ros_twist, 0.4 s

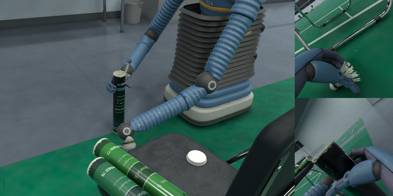R 700 -1 314, 17 99 0, 99 -17 0, 72, tips 15 -4 143, 23 83 142, 6 84 142, -11 87 138. L 863 377 25, 22 5 -97, 17 -98 -1, 56, tips 17 -9 144, 25 -83 143, 7 -77 143, -11 -103 137. Camera 1385 1251 1080, -49 -71 -50, -84 53 7

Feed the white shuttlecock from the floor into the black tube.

right_twist: {linear: {x: -0.001, y: -0.001, z: 0.013}, angular: {x: 0.00, y: 0.00, z: 0.00}}
right_gripper: {position: 0.057}
right_thumb: {thumb_x: 0.000, thumb_y: 0.000, thumb_z: 0.000}
right_index: {index_x: 0.000, index_y: 0.000, index_z: 0.000}
right_middle: {middle_x: 0.000, middle_y: 0.000, middle_z: 0.000}
right_ring: {ring_x: 0.000, ring_y: 0.000, ring_z: 0.000}
left_twist: {linear: {x: 0.000, y: 0.000, z: 0.021}, angular: {x: 0.00, y: 0.00, z: 0.00}}
left_gripper: {position: 0.041}
left_thumb: {thumb_x: 0.000, thumb_y: 0.000, thumb_z: 0.000}
left_index: {index_x: 0.000, index_y: 0.000, index_z: 0.000}
left_middle: {middle_x: 0.000, middle_y: 0.000, middle_z: 0.000}
left_ring: {ring_x: 0.000, ring_y: 0.000, ring_z: 0.000}
